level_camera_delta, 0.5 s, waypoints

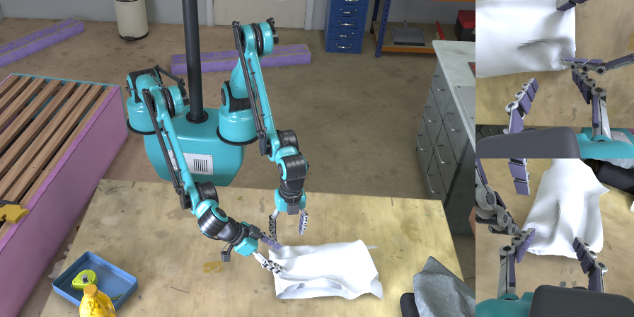R 117 1227 1007, 74 67 5, 8 0 -100, 81. L 146 1193 1083, 0 100 0, -99 0 -16, 74. Camera 1291, 0 64 77, 100 0 0

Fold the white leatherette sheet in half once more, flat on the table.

R448447498500501500534 L578445510500500500542
